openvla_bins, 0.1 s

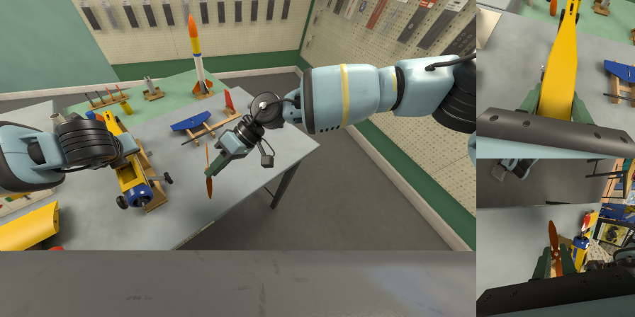R -68 35 425, -67 67 32, -38 6 -92, 18. L -350 -11 486, -36 8 93, 81 -47 36, 51. Base. Head 0 53. Camera 524, 0 -60 -80

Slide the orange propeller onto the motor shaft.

122 133 124 122 127 142 0 128 128 128 128 128 128 96 128 128 128 128 128
